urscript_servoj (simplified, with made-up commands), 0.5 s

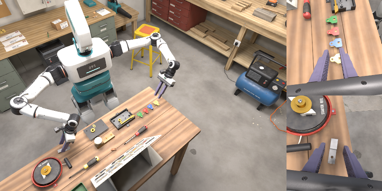R joints 105 52 -118 108 -101 100 152, 418 -395 929, -8 -52 -85, -99 14 0, 48. L joints 110 74 -113 90 -53 75 -74, 460 336 991, 6 -54 -84, -99 -11 0, 27. Torso joints 374. Base. Camera 1171 -279 2103, -53 36 -77, 56 83 0
right: servoj([1.8338, 0.9136, -2.0659, 1.8803, -1.7589, 1.7394, 2.6507])
right: rq_move(159)
left: servoj([1.9187, 1.2916, -1.9724, 1.5740, -0.9238, 1.3150, -1.2932])
left: rq_move(200)
set_torso([0.374])
set_base([0.000, 0.000, 0.0000])

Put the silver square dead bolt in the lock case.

right: servoj([1.7662, 0.8942, -2.0816, 1.8567, -1.8021, 1.6840, 2.6765])
left: servoj([1.9190, 1.2919, -1.9727, 1.5750, -0.9246, 1.3144, -1.2924])
set_base([0.000, 0.000, -0.0002])
